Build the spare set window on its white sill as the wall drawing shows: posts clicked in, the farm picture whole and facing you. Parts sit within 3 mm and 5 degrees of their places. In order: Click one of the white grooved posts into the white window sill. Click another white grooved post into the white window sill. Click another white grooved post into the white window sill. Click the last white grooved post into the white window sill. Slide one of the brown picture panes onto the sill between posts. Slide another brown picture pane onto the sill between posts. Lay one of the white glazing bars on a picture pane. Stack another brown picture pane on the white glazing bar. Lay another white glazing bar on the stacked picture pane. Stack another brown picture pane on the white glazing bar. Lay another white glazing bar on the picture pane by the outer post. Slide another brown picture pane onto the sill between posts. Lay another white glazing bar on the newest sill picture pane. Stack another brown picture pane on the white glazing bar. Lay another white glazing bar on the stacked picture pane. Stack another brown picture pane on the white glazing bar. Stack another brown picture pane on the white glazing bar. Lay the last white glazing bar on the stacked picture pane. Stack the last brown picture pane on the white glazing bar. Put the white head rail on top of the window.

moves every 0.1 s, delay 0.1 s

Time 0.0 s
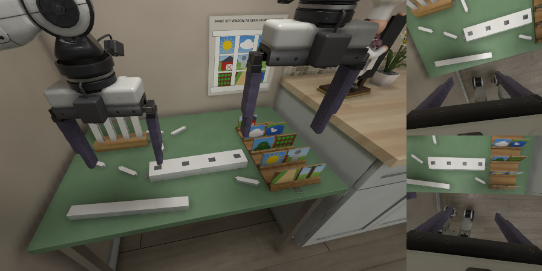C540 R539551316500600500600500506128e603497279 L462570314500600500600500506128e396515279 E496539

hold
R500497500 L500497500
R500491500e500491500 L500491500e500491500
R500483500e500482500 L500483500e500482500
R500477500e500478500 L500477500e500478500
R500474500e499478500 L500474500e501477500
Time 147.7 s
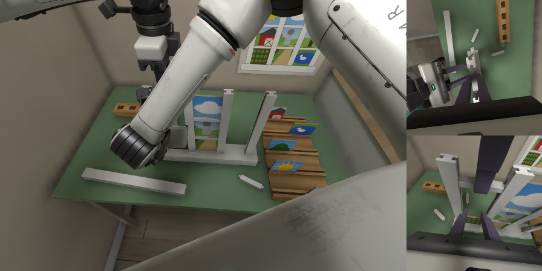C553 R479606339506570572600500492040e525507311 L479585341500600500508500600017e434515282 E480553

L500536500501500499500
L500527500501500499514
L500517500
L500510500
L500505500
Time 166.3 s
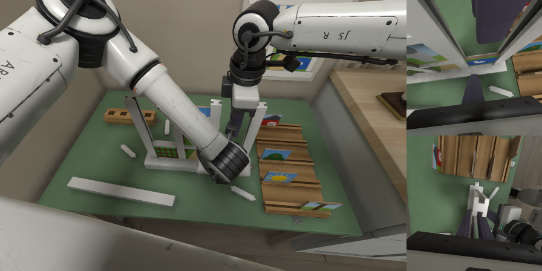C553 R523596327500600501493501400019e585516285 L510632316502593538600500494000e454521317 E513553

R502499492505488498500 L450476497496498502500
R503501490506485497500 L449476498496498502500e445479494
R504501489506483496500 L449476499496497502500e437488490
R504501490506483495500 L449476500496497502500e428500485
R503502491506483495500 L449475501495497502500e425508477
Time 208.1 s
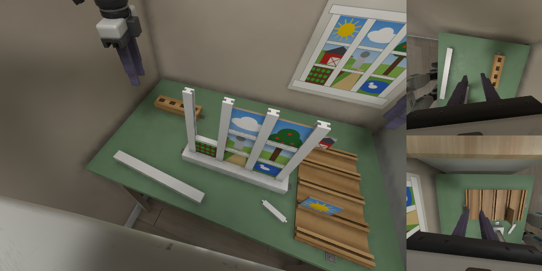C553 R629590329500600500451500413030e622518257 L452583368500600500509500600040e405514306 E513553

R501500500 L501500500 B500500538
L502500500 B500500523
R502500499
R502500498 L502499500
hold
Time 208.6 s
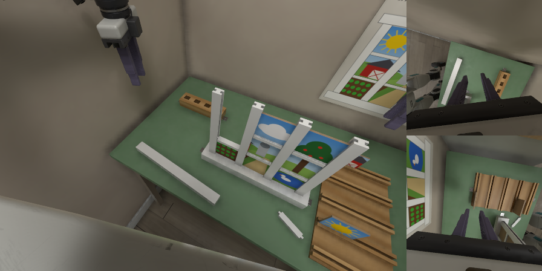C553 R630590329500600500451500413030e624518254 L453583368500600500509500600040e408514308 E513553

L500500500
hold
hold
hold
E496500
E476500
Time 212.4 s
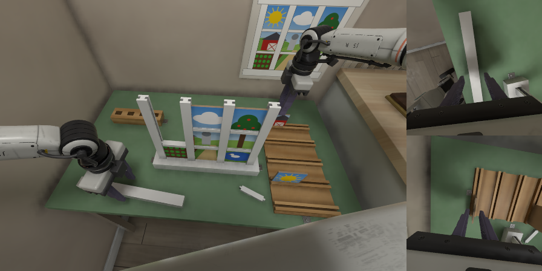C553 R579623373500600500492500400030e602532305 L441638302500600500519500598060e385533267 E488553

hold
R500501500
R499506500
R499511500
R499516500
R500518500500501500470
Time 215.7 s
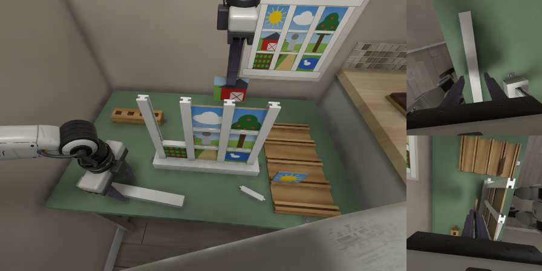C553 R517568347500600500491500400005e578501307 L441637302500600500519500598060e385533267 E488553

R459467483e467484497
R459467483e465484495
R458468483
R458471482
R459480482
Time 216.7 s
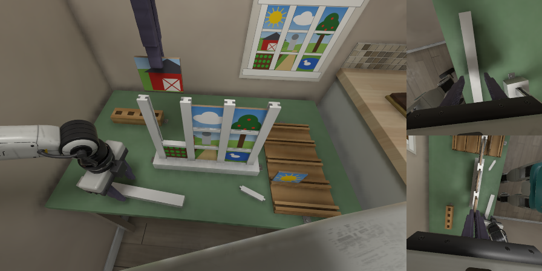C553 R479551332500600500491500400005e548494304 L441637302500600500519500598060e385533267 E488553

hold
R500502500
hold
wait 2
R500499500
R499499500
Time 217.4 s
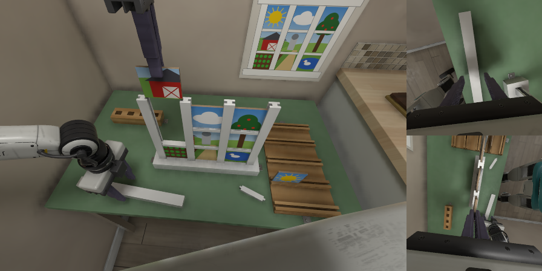C553 R479554332500600500492500400005e549494305 L441637302500600500519500598060e385533267 E488553

R499501499
R499504499
R500506500
R500506500
hold
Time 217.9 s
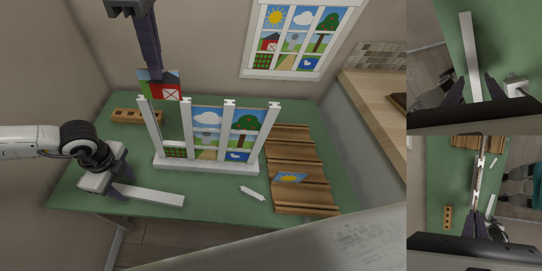C553 R478556331500600500492500400005e549495305 L441637302500600500519500598060e385533267 E488553

hold
R500500500499500500500
hold
R500500500
R500501500
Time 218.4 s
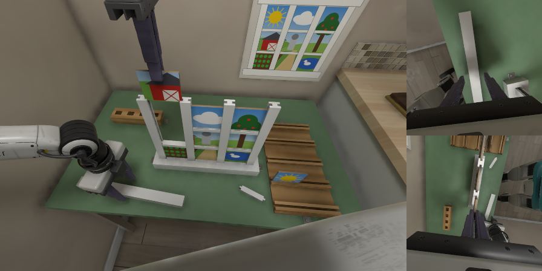C553 R478556332500600499491499400005e548496306 L441637302500600500519500598060e385533267 E488553

R500507500
R500516500
R500530500
R500542500e504512507
R501550500
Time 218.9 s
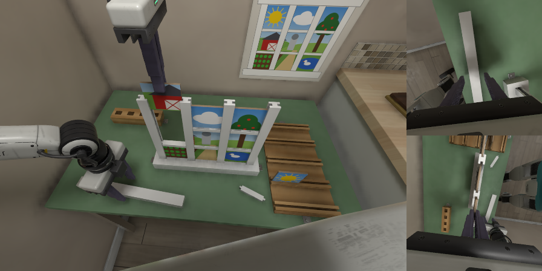C553 R478568332500600499491499400005e549500308 L441637302500600500519500598060e385533267 E488553

R500552500
R500552500
R500549500
R500540500
R500530500501500500514
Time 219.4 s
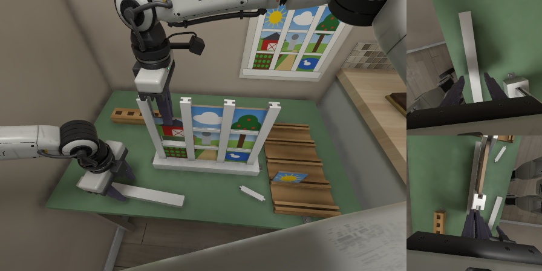C553 R479595332500600499491499400005e549511313 L441638302500600500519500598060e385533267 E488553

R499519500
R500511500
R500505500
hold
hold
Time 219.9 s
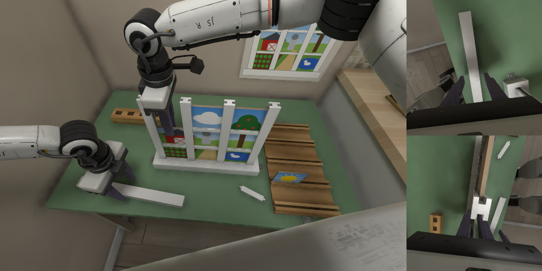C553 R478601332500600500491500400019e548514313 L441638302500600500519500598060e385533267 E488553

hold
hold
R500492500
R500485499
R500481495500501500500
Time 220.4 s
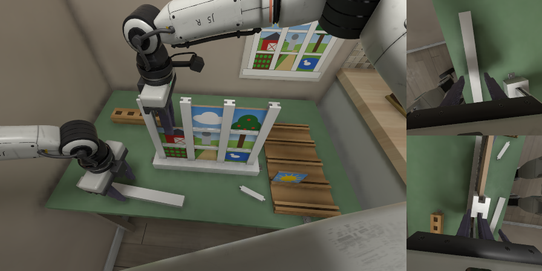C553 R478598331500600500491500400019e549513313 L441638302500600500519500598060e385533267 E488553

R500477490500502500521
R499469480499503500500
R499463471500504500500e505473490
R505463464500506500500e510469488
R512468462499507500500
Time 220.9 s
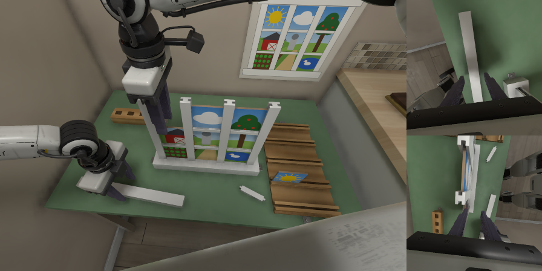C553 R479581319500600501484500401040e553500309 L441637302500600500519500598060e385533267 E488553

R523484465499508500500
R533502471499508500500
R539520479499508499500
R541532487499507499500
R540538493499506500500
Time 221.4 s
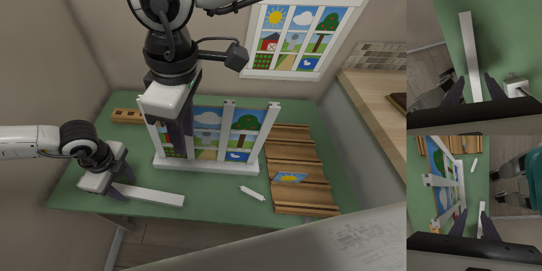C553 R496584305500600500470500405040e569496307 L441637302500600500519500598060e385533267 E488553

R539540496499505500500e529512502
R539540496500505500500
R539540496500505499500
R539540496500505499500
R539540497500505500500
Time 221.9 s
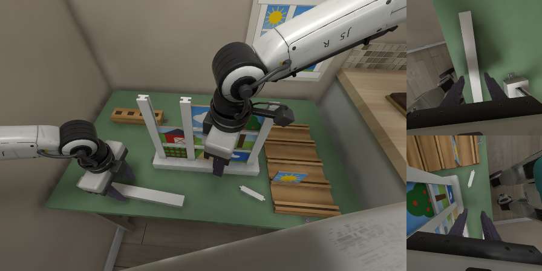C553 R518607303500600500461500408040e584504307 L441637302500600500519500598060e385533267 E488553

R538540496500504500500e534532499
R537540496500504500500e539546497
R537541497500505500500e541551491
R535541497500505500500e538549485
R528537498501504499500e531545484
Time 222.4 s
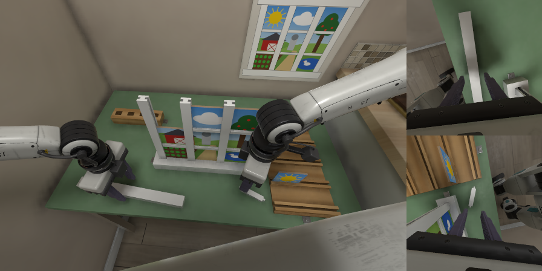C553 R538630300499600499453499412040e605528303 L441638302500600500519500598060e385534267 E488553

R519530499501504499500e519532488 Le500501501
R510522500
R503514500
R500507500
hold
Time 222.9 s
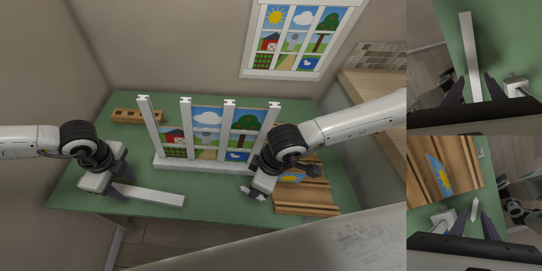C553 R543640300500600500450500413040e610537300 L441637302500600500519500598060e385533267 E488553

hold
hold
R499505500
R499511500
R499516499
R499519499500500500460
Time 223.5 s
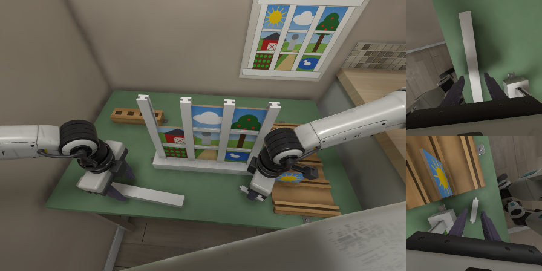C553 R543644300500600500450500413040e608540301 L441637302500600500519500598060e385533267 E488553

R500515500
R500509501
R500504500
hold
R500500500
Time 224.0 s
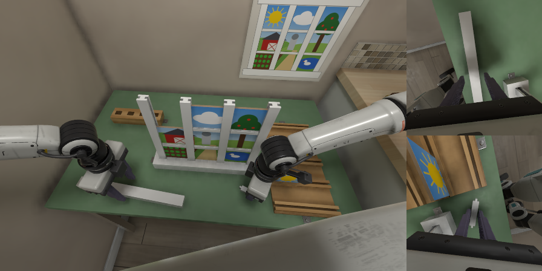C553 R543649300500600500450500413017e607542302 L441637302500600500519500598060e385533267 E488553

hold
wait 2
R500493500
R499484500
R495471501500498500500
R491460501500496500500
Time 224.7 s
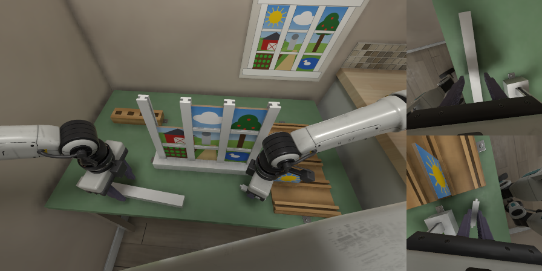C553 R542642300500600501451500413017e608539301 L441637302500600500519500598060e385533267 E488553

R489452500499496500500
R488447500499496500500
R487446501499495500500
R487446501500494499500e495472502
R487446501500494499500e492470502
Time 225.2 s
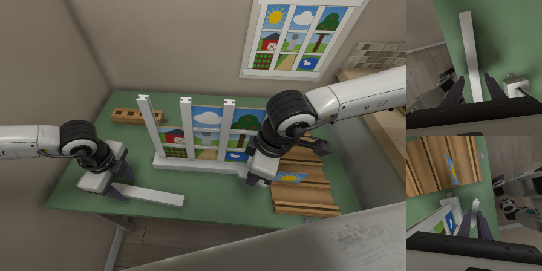C553 R535613301499600501459500409017e608526301 L441637302500600500519500598060e385533267 E488553

R487446501499495499500e492470501
R485447502499495500500
R481448505499495500500
R476451509500494500500
R471454512500494500500
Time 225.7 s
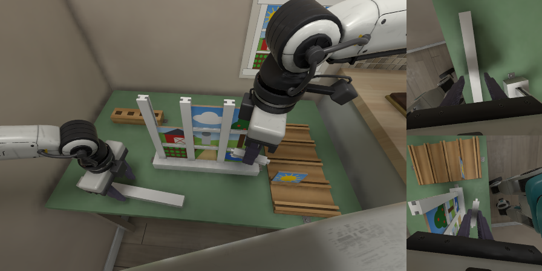C553 R526585303500600500469500405017e601511302 L441637302500600500519500598060e385533267 E488553

R467459516500494500500
R462465520500494500500e462480510
R458473524500494500500
R456479526500495500500
R455485528500495500500
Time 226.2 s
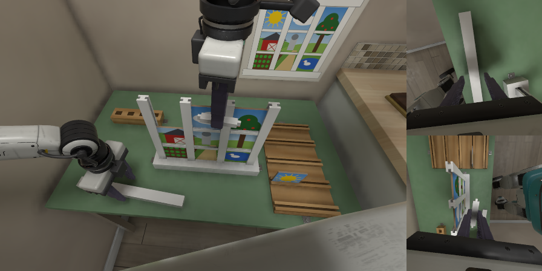C553 R505567315501600499479499402017e580503308 L441638302500600500519500598060e385533267 E488553

R454490530501495501500
R454494530501495501500
R456498528501495501500
R464504523502495501500
R475511516502496501500
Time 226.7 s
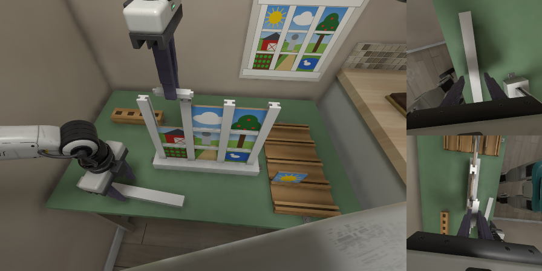C553 R482564329500600499489499401017e554504311 L441638302500600500519500598060e386533267 E488553

R488513509
R497511504501499501500
R500507501
R501503501500500500500
hold
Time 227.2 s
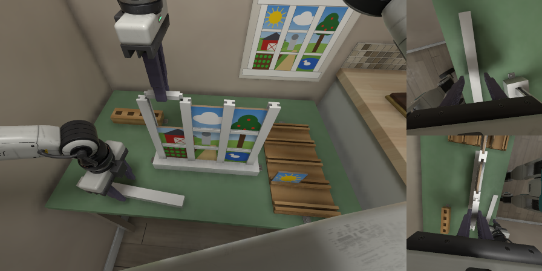C553 R479569332500600500491500400017e551507311 L441638302500600500519500598060e385533267 E488553

R500500500
hold
R499500500
R499501500
R499504500
R500505500
R500506500
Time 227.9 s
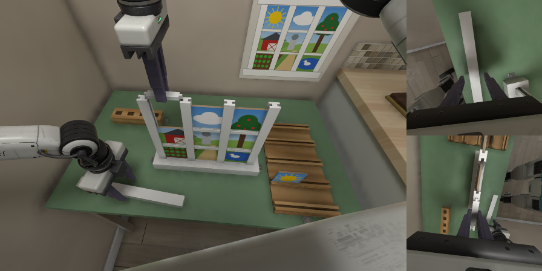C553 R478570332500600500491500400017e551508312 L441638302500600500519500598060e385533267 E488553

R500505500
R500503500
hold
hold
R500509500
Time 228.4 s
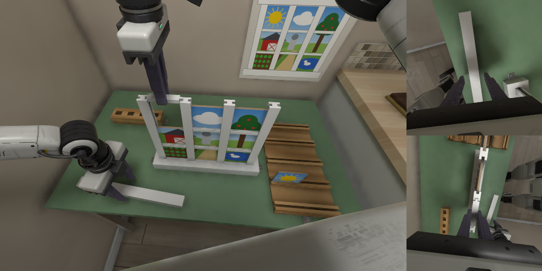C553 R478571332500600500491500400017e551508312 L441638302500600500519500598060e385533267 E488553

R500519500
R500534500
R500544500e501517505
R500544500
R500535500500500500514
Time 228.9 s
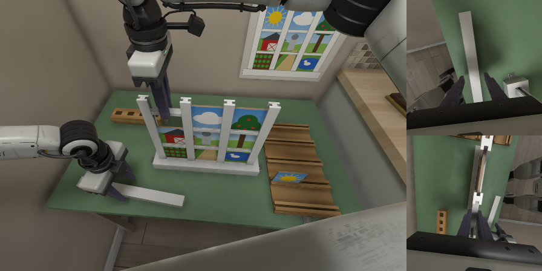C553 R478588332500600500491500400017e551516314 L441637302500600500519500598060e385533267 E488553

R500523499
R500513500
R500506500
hold
hold
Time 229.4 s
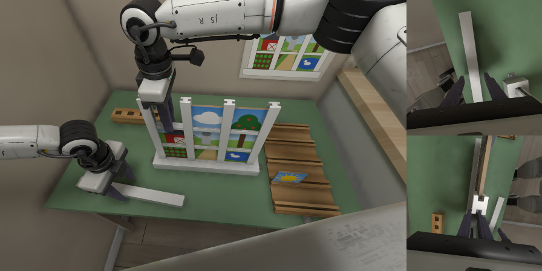C553 R478597332500600500491500400027e551519315 L441637302500600500519500598060e385533267 E488553

hold
hold
hold
R500492500
R500485499
R500480495
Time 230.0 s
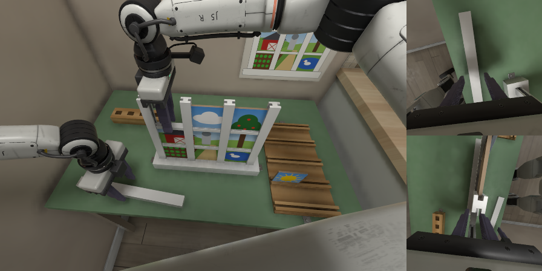C553 R478593332500600500491500400031e551518315 L441637302500600500519500598060e385533267 E488553

R499477490
R499470481
R500464472
R506460467
R514462466
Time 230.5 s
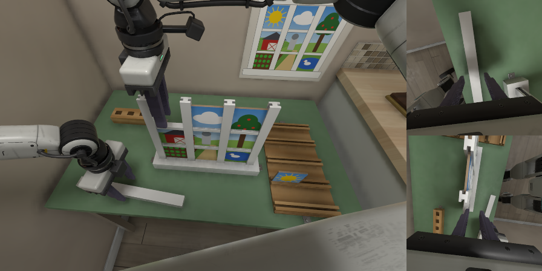C553 R479576320500600500491500400031e554508312 L441637302500600500519500598060e385533267 E488553

R528471469
R540482475e540486495
R548496483e547494495
R552508491
R553516497
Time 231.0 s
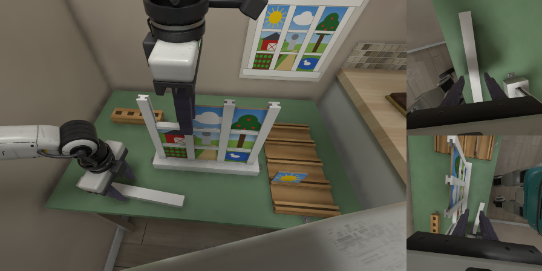C553 R500569308499600501491501400031e576502309 L441637302500600500519500598060e385533267 E488553

R553520501
R552522501
R551522502
R551521502e548517479
R552521502e546517474
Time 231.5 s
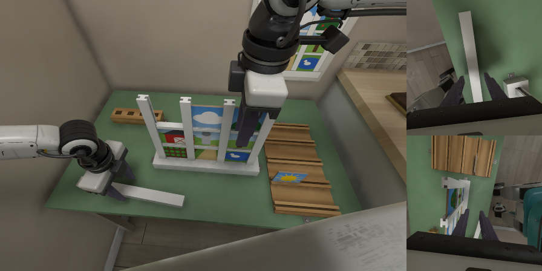C553 R529580308499600500491500400031e604513301 L441637302500600500519500598060e385533267 E488553

R551521502
R551522501
R549523501
R548526502
R544531502
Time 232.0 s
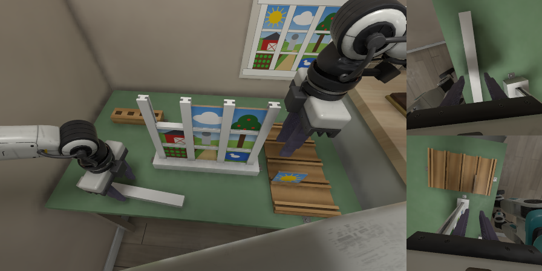C553 R556593309499600500491500400031e626526281 L441638302500600500519500598060e385533267 E488553

R540536502
R533542501
R526545501
R516541501
R507534500
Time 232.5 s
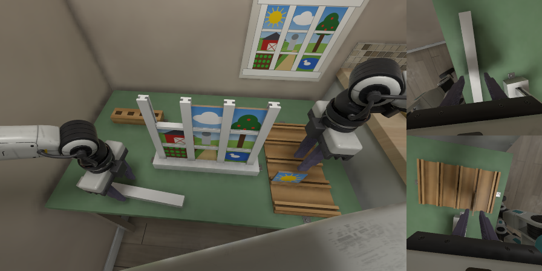C553 R572616310500600499491499400031e634534269 L441637302500600500519500598060e385533267 E488553

R502523500
R500514500
R500506500
R500502500
hold
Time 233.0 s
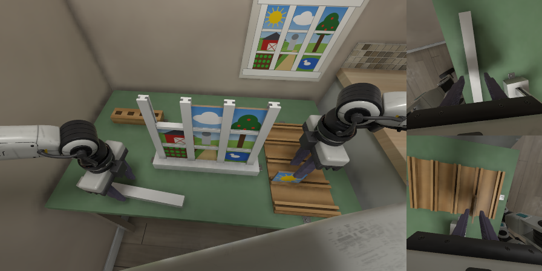C553 R573623310500600500491500400031e633535270 L441637302500600500519500598060e385533267 E488553

hold
R500505500
R500511500
R500516501
R500518501500500500469e498499508
R499515500
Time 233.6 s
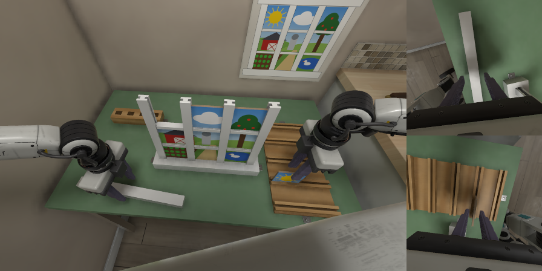C553 R573630310500600499491499400031e632536272 L441638302500600500519500598060e385533267 E488553

R500509501
R500504500
hold
hold
hold
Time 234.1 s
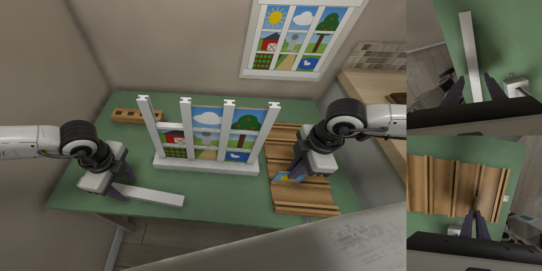C553 R573632310500600500491500400005e632536273 L441638302500600500519500598060e385533267 E488553

hold
hold
R500493500
R500483500
R500468500
R500456500
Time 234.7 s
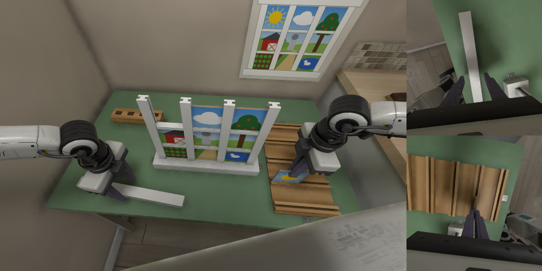C553 R573627310500600500491500400005e633535270 L441638302500600500519500598060e385533267 E488553

R500449500
R500447500
R500446500
R500445500
R500445500
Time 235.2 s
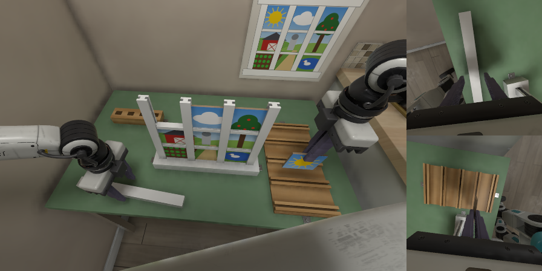C553 R573598310500600500491500400005e634531266 L441638302500600500519500598060e385533267 E488553

R499445500
R495445501e493482513
R490446502
R482449505
R473455507
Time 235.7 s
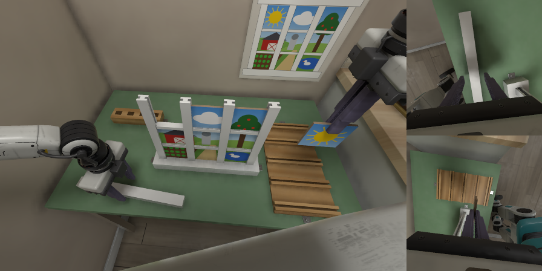C553 R570568310500600500491500400005e630522274 L441638302500600500519500598060e385533267 E488553

R463462509
R456469509
R451479511e464470530
R448487512e462473527
R447492512e459479526
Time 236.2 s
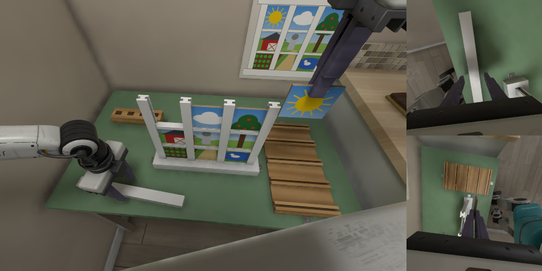C553 R547551316501600499491499400005e611505292 L441638302500600500519500598060e385533267 E488553

R446495512e457483524
R446497513e455486522
R447497513e454488519
R446497513e452490516
R446497513e450492513
